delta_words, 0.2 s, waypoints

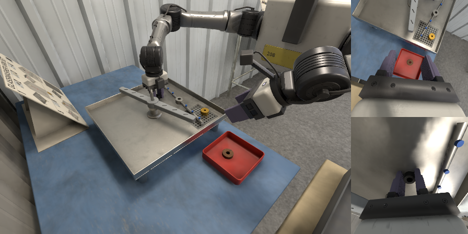R -95 418 644, 0 100 0, 80 0 60, 25. L 150 274 356, -57 71 41, 59 0 81, 60. Camera 506, -2 64 76, 100 3 0

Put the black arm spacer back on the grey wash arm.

R up 19 tipaway 0 close 14
